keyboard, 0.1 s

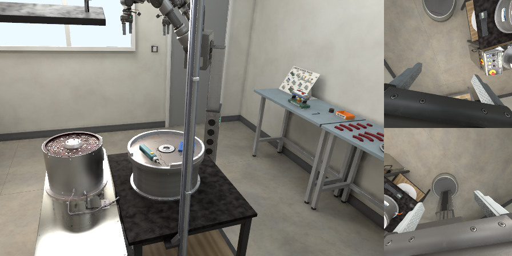R -204 257 2611, 0 100 0, 17 0 98, 110. L -454 230 2234, 0 100 0, -17 0 -99, 110. Base. Camera 1711, 2 39 92, 100 -6 0

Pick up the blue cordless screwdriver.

B 32 1 3.2
